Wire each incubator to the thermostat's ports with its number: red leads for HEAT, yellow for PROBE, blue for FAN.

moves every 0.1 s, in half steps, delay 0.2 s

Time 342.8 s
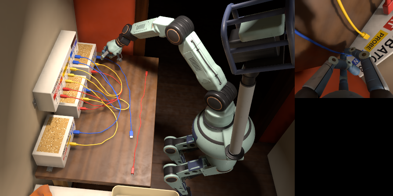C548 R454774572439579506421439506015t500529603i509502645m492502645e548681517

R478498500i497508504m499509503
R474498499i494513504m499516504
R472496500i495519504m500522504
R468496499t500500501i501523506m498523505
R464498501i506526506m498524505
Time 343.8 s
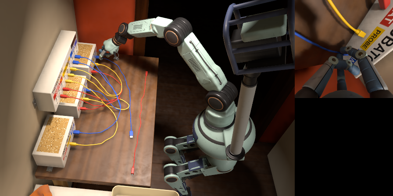C548 R450773572440580505420440507020t500529603i508491643m489492643e545684518

hold
R477506500
R487506500
R498508501
R502506499
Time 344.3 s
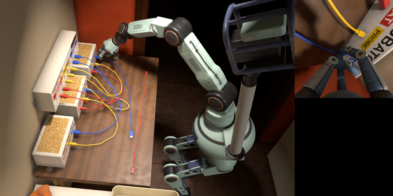C548 R451773572440580505420440506017t500529603i508495644m490495644e546683518

R496504500
hold
R485500501i500502500m503502499
Rt500500499m504502498
Ri509507500m492507500
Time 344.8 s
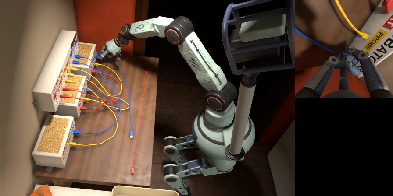C548 R454774572439579505421439506017t500529603i509504647m490504647e547682517

Ri508510499m492510499
Ri506512499m493512499
Ri506515499m493514499
Rt500500501i510521503m488514501
Ri517520505m488506503
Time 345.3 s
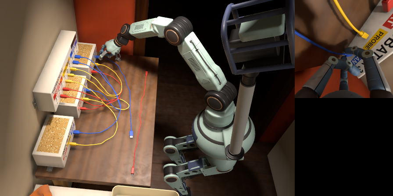C548 R452774572439579505421439506028t500529602i515509643m484513644e547682517

Ri510503504m494498503
Ri502493502m500494502
Ri496489500
Ri496493499m503497500
hold
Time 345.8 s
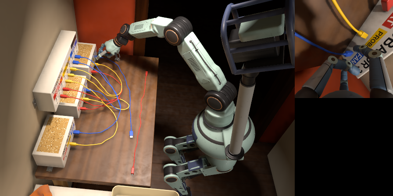C548 R452774572439579506421439506042t500529603i525517648m475514647e547682517

hold
R508484499i499499500
R518468497500498500500
R530446495500494500500
R536430493500488500500
